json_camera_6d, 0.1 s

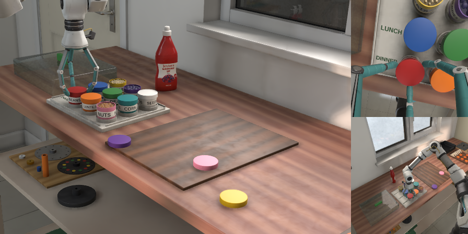R -328 -90 1835, -3 93 36, 42 34 -84, 65, tips 0 -37 199, 34 20 200, -34 20 199. Base. Camera 1603, 2 -93 -37
{"arm": {"position": [-0.328, -0.090, 1.835], "rotation": [0.906, -0.127, 0.403, 0.421, 0.339, -0.841], "gripper": 0.065, "thumb": [0.000, -0.037, 0.199], "index": [0.034, 0.020, 0.200], "middle": [-0.034, 0.020, 0.199]}, "base": [0.000, 0.000, 0.000]}

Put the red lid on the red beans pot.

{"arm": {"position": [-0.326, -0.095, 1.830], "rotation": [0.906, -0.127, 0.403, 0.422, 0.340, -0.841], "gripper": 0.072, "thumb": [0.000, -0.043, 0.199], "index": [0.039, 0.022, 0.200], "middle": [-0.038, 0.023, 0.199]}, "base": [0.000, 0.000, 0.000]}
